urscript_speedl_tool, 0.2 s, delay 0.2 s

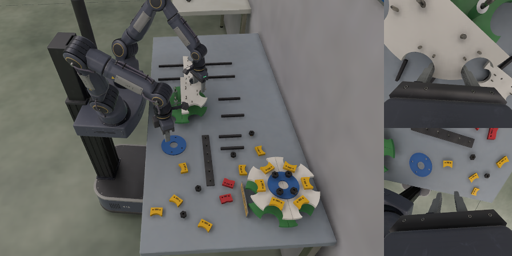R -119 944 819, 0 100 0, 37 0 -93, 30. L 26 1096 1312, 1 100 0, -54 0 84, 66. Base. Camera 2036, -1 74 67, 100 1 0

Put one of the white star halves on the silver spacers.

speedl(in_tool([0.000, 0.000, 0.000, 0.00, 0.00, 0.00]), a=5) # right
rq_move(185) # right
speedl(in_tool([-0.002, 0.002, -0.003, 0.00, 0.00, 0.00]), a=5) # left
rq_move(66) # left
set_base([0.000, 0.000, 0.00])
